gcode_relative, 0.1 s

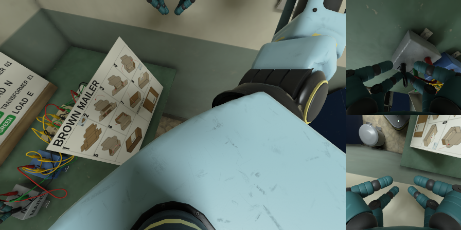R 459 -334 330, 0 0 -100, 68 74 0, 33, tips 19 -24 109, 19 24 109, -19 17 131, -19 -17 131. L 350 477 79, -15 -31 -94, 90 -44 0, 32, tips 18 24 109, 19 -24 109, -19 -8 128, -19 8 128. Base. Head -40 68. Camera 97 -36 596, 29 -25 -93, -64 -76 0

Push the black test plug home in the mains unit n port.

T1 G91 G1 X-0.3 Y0.0 Z0.1 A0.0 B0.0 C0.0 S32.5
T2 G91 G1 X-0.8 Y0.0 Z-2.4 A0.0 B0.0 C0.0 S31.9
